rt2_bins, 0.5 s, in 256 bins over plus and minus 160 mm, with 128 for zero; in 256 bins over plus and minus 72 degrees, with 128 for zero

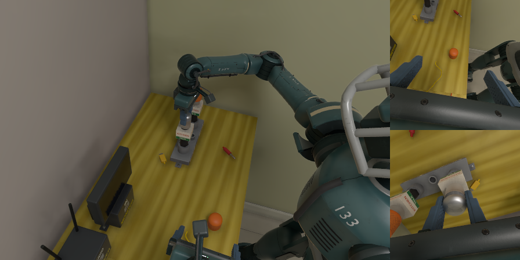R 441 -389 1046, 0 1 -100, 36 93 1, 35. L 376 78 1130, -20 -74 -65, -96 27 -2, 110. Base. Camera 446 324 1719, -4 -70 -71, -100 -3 8

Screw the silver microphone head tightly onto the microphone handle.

0 128 128 128 127 128 26 182 128 128 128 128 128 128 0 128 128 128
